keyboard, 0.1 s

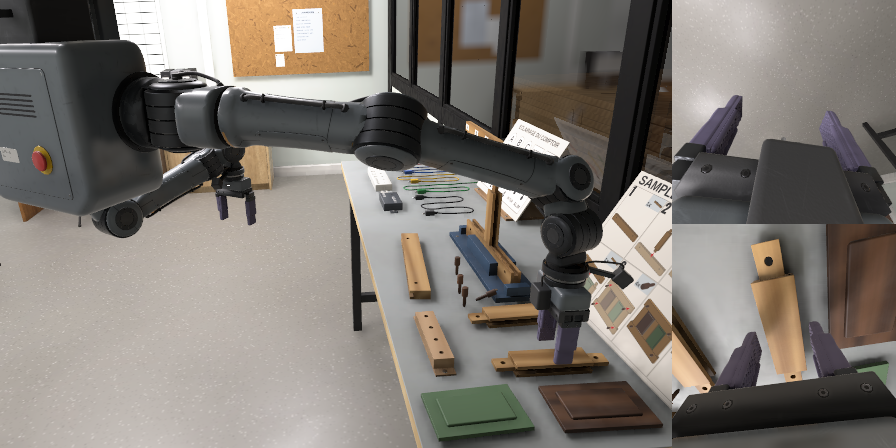R 352 531 747, 0 100 0, 4 0 -100, 57. L -312 544 1445, 0 100 0, 87 0 -50, 94. Base. Camera 578, -1 37 93, 100 4 0

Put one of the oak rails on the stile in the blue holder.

R> f6 w1
